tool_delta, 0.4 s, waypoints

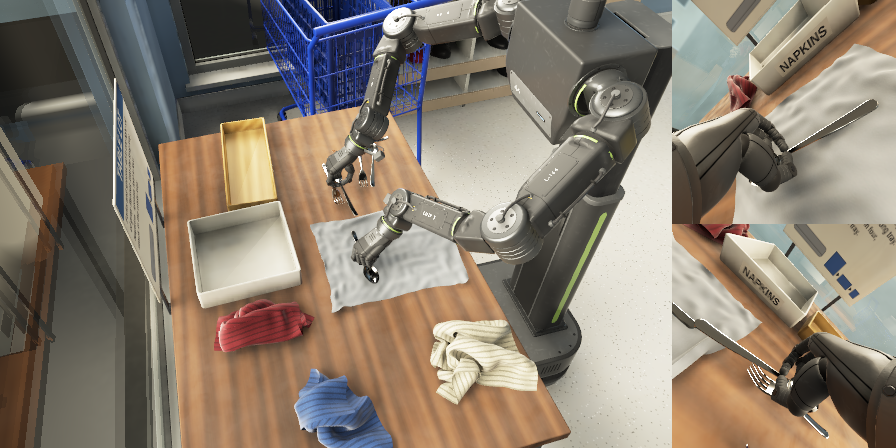R -24 1053 1109, 1 100 0, -95 1 -31, 0, tips 15 31 90, 17 44 91, 5 38 54, -9 35 49, -18 34 44. L 41 1094 870, 0 100 0, 92 0 38, 0, tips 15 -31 91, 16 -45 92, 5 -37 55, -8 -35 48, -18 -35 44. Base. Camera 1906, -2 74 68, 100 3 0

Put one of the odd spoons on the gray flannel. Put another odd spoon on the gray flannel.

R500500500500500500501t501504498i500498499m500500500r500500500l500500500 L500500501500500500505t500507500i500492500m500500501r500501501l500500501 B500500500
